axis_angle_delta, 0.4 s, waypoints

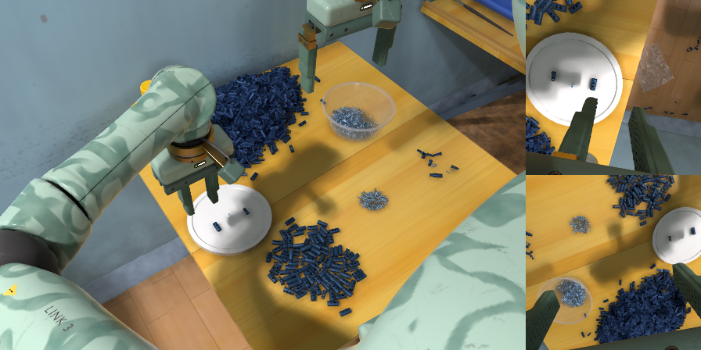R 576 -100 312, 0 0 -100, 0 100 0, 110. L 603 129 125, -1 0 -100, -9 100 1, 32. Camera 144 253 728, 58 -30 -76, -47 -88 -2

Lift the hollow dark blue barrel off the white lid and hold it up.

right position: 0.0 0.0 0.0
left position: 1.9 -2.5 -6.7; rotation: -0.21 -0.51 0.84 1.2
